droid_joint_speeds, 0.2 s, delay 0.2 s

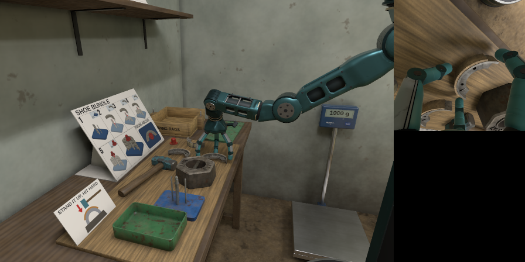R joints 22 47 51 -31 -90 -106, 572 -239 36, 2 14 -99, 13 98 14, 99, tips 0 -23 153, 65 37 152, -65 37 152. Torso joints 645. Base. Camera 593 744 501, 5 -94 -35, -100 -5 -2

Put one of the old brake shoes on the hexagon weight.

[0.00, 0.00, 0.00, 0.00, 0.00, 0.00, 0.33, 0.000, 0.000, 0.000, 0.000, 0.000, 0.000, 0.000, 0.000, 0.000, 0.000, 0.000, 0.000, 0.00]
